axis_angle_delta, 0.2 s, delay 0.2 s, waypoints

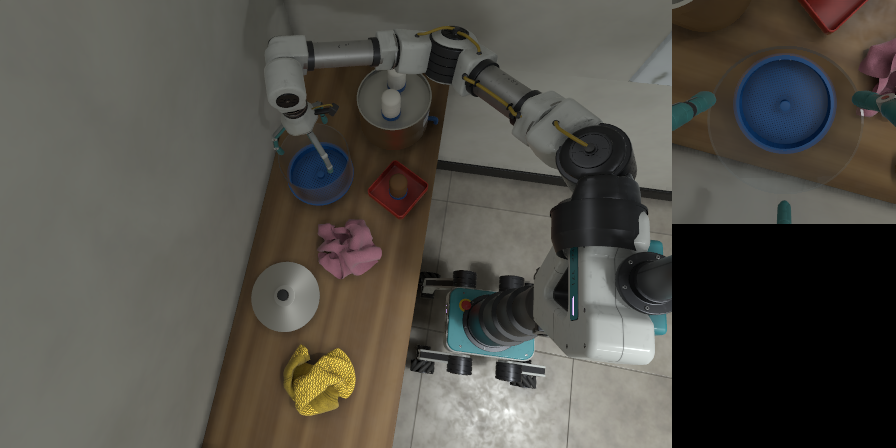R 589 -348 203, -1 0 -100, 29 96 0, 149, tips 0 -81 199, 70 40 200, -70 41 199. Base. Camera 325 131 1276, 15 -25 -96, -98 -13 -12

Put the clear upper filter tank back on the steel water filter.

position: 0.5 0.5 -0.2; rotation: 0.00 -0.29 0.96 1.4; gripper: 14.9; thumb: 0.0 -0.1 0.0; index: 0.0 0.0 0.0; middle: 0.0 0.0 0.0
base: 0.0 0.0 0.0
